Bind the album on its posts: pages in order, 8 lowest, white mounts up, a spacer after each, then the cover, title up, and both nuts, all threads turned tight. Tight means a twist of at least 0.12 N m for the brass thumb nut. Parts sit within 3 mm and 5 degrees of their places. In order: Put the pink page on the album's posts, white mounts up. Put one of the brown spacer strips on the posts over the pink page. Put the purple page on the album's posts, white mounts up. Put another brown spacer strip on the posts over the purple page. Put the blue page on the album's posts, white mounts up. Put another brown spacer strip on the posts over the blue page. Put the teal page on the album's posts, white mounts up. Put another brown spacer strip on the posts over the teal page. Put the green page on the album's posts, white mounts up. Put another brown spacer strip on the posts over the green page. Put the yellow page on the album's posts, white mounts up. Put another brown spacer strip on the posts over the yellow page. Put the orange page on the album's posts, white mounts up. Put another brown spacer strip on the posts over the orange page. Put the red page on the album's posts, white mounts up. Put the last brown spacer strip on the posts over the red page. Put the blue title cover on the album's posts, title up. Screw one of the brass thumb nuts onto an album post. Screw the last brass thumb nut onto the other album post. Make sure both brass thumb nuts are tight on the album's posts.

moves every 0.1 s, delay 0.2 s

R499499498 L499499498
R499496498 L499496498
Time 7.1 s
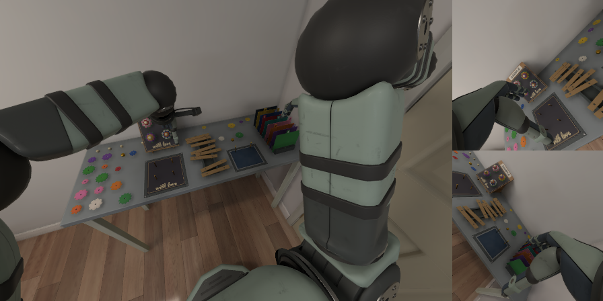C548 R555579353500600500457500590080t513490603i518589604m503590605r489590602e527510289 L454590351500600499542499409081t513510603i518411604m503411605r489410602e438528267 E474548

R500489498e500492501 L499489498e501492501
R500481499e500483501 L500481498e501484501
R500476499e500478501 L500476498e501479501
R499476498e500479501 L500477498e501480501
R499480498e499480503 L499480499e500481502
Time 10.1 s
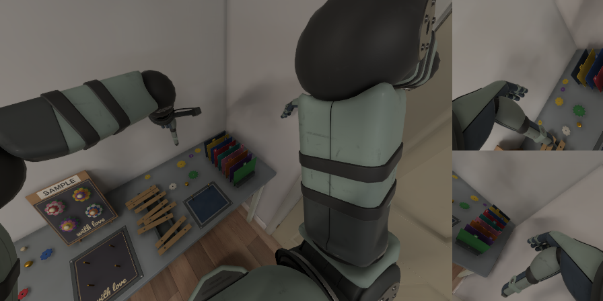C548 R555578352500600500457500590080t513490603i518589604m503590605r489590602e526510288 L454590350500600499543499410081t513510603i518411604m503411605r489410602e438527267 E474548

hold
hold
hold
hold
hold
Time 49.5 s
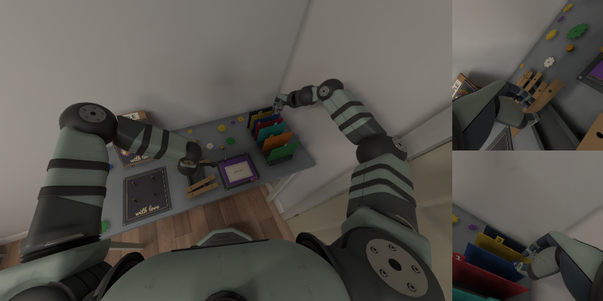C558 R556630390478597505491493599006t513526604i513552605m506537562r492534555e594583300 L463657331500600499533499406018t513476605i520446606m505446605r491466553e429560303 E494557

hold
R500503498 L508496501
R500508498i500499500 L517492504500500499500
R500512498t500503500i501495500 L530488509
R499512499 L539485512499500499500
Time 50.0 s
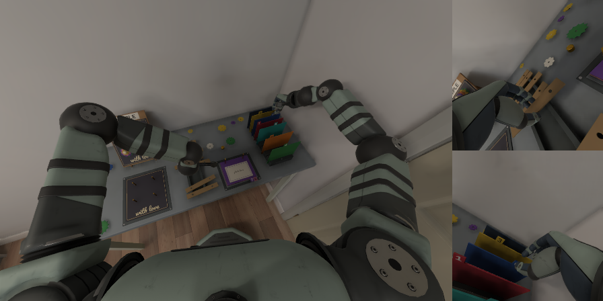C558 R556631390478597505491493599006t513526604i513552605m506537562r492534555e595583300 L464657331500600499534499406018t513476605i520446606m505446605r491466553e431559303 E494557

R499507499t500503500i501495500 L545485513499500499500
R499503498t499503500i500495500 L546485513499500498500e539492499
Rt500503501i500495500 L545487513e540493497
Rt500503500i500495499 L545490513500501498500
Rt500504500 L544499513
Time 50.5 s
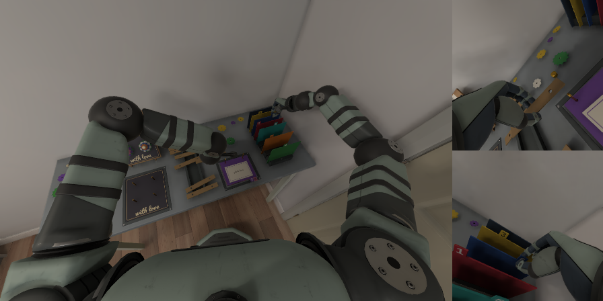C558 R555636390478597505491493599000t513529604i514547606m506537562r492534555e594585299 L484650337502600497533497406018t513476605i520446606m505446605r491466553e446556303 E494557

R498498499t500502500 L540507512499501499500e533520497
R499496499t501505498i501495498m500500499r500500499 L528513508499500499500e524523498
R499492499t501509497i502490497m500500497r500500497 L516514504
R498483499t501511496i502488496 L505509501
R498476499m500500497
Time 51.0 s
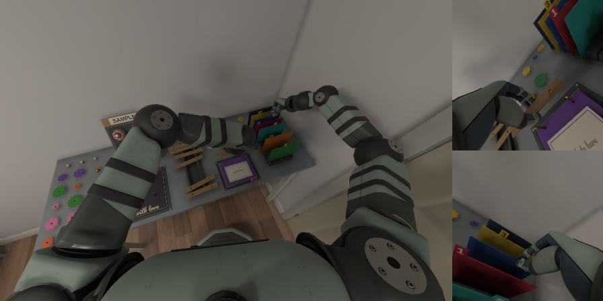C558 R555635390478597505491493599000t513532605i514543605m506537562r492534555e594585299 L505651344504600496532495406018t513476605i520446606m505446605r491466553e464561302 E494557

R499475499t501512496m500500497r500500498 L499499498
R499481498r500500498
R499490499t502512496m500500497r500500498
hold
Rm500500498r500500498
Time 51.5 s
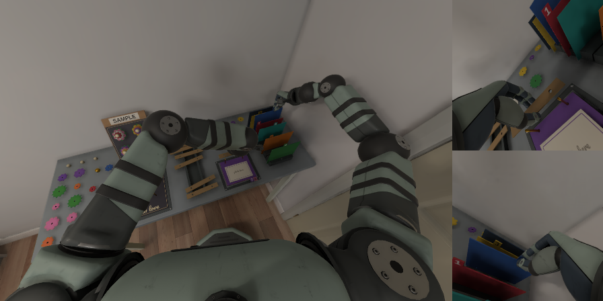C558 R555626390478597505491493599000t512532604i514541605m506537557r492534551e594580300 L507653344504600496533495406018t513476605i520446606m505446605r491466553e466564302 E494557

R499499498m500500498
hold
Rm500501498r500501498 L499500496500501500500
L500500493
L501501491
